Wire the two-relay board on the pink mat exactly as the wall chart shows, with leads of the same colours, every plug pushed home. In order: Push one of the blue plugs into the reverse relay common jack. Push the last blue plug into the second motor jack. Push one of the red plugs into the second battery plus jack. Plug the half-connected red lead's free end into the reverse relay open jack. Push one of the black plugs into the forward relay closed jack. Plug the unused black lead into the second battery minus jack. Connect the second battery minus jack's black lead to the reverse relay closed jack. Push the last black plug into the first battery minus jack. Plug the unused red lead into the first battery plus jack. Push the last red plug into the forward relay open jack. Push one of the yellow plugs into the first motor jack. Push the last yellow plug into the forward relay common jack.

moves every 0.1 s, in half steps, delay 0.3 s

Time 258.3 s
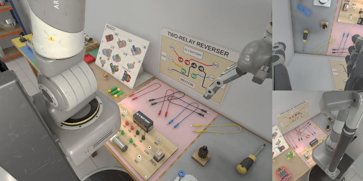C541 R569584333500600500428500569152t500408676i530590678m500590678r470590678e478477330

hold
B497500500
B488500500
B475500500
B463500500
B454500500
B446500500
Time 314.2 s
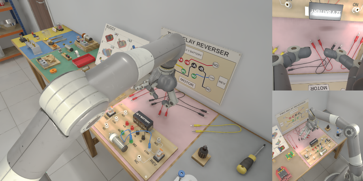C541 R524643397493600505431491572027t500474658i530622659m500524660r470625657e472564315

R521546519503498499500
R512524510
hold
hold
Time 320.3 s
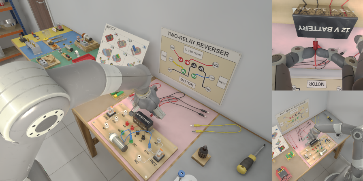C541 R512657392524595522432500573002t500481658i530595676m500507661r470595676e454546300

R482486484488500511500
R486486485488500511500
R488492490491500510500r500499500
R492494493496500507500
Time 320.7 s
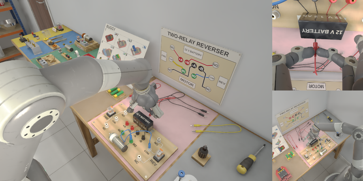C541 R509653389518597516432500573002t500481658i530595676m500506661r470595676e453545300

hold
hold
hold
hold
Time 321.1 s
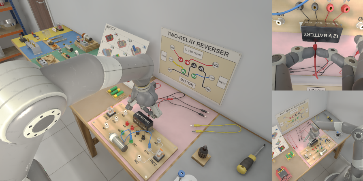C541 R507652387512598512432500573002t500481658i530595676m500506661r470594676e453546300

Rt500506497m500490494
R498502499
hold
Rt500507497
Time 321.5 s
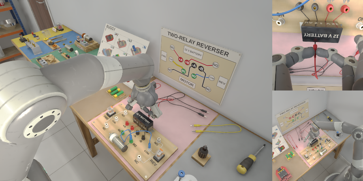C541 R507652387512599512432500573001t500481658i530595676m500506661r470594676e453546300

R501500498
hold
R500500500
Rt500508496i500501499m500488492r500502500
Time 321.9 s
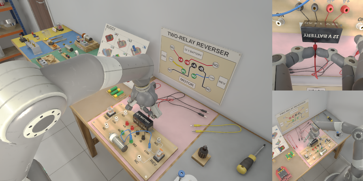C541 R507652387512598512432500573001t500481659i530595676m500506661r470594676e453546300

R502496501t500511494i500503499m500482488r500503499
R503488503t500513493i500501499m500480486
R503474503r500499500
R499462502i500498501
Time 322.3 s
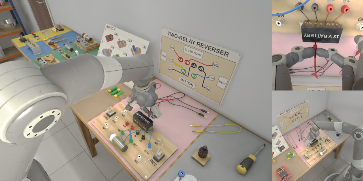C541 R507652387512599512432500573001t500481659i530596676m500506661r470596676e454546300

R489450496503498497500r500499501
R474446488506494495500
R458458480509490492500
R447472475511488491500
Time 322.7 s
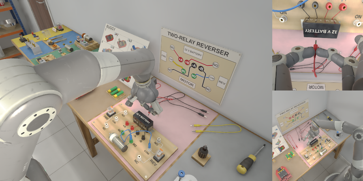C541 R506643387514598514431500572001t500481659i530595676m500506661r470596676e449543299

R447486475511488491500e393462487
R454496479511490493500e396472503
R461504484510492495500
R464508482510492495500
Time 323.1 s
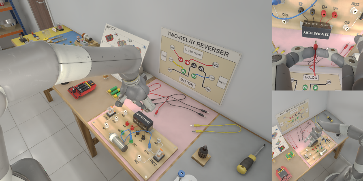C541 R496637383518596522425499567001t500481659i530595676m500506661r470595676e429535294

R467514483510492495500
R474530488508494496500
R484548491505496497500
R494558494
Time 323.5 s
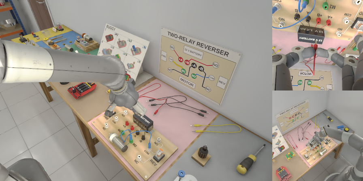C541 R488640379522593531421498561001t500481659i530595676m500506661r470595676e407532300

R496556499
R499542502
R499524502
R497510501
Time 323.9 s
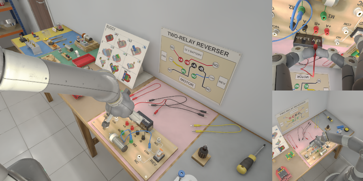C541 R486651378522592532420498560001t500481659i530595676m500506661r470595676e414532297

hold
hold
R501504498499500497500
R502510501497500495500
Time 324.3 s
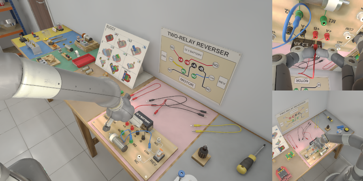C541 R486654378522592533420498560001t500481659i530595676m500506661r470595676e418533295

R499516502497500495500
R500520500497500495500
R500518500
R500516500
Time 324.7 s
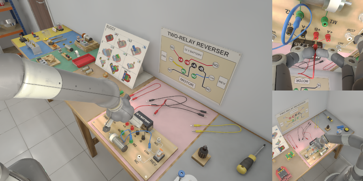C541 R486656378524592531420501560001t500481659i530595676m500506661r470595676e420533295

R500512500
R498510499500500500500
hold
hold
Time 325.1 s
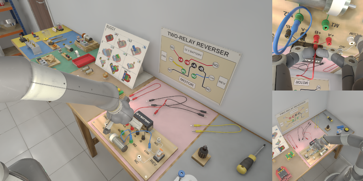C541 R486660378526592531420502560001t500481659i530595676m500506661r470595676e423533296

Rt500510494m500485490
Rt500504498m500494497
Rt500499500m500501500
Rt500498500m500502500
Rt500496500m500504500
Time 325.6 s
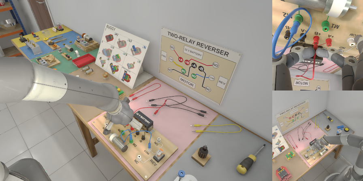C541 R486660378526591531420502560001t500481659i530595676m500506661r470595676e423534296

Rt500494500i500505497m500509500r500505497
R500500500t500497500i500516491m500510500r500517491
Rt500501499i500517491r500517490
Rt500503499i500516490r500516489
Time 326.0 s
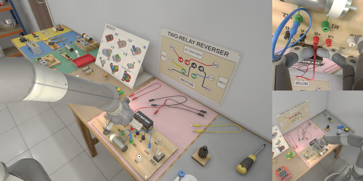C541 R486660378526592531420502560012t500477659i530598675m500512661r470598675e423534296

Rt500503499i500514490r500513490
Ri500511491r500511491
Ri500508494m500500499r500507494
R500498500r500504497
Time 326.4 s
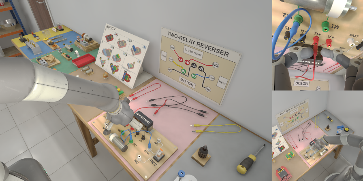C541 R486660378526592531420502560015t500479658i530619662m500518661r470619661e423534296

R500496500497500501500
R502496501494500505500
R506494502485500514500
R510490503474500521500
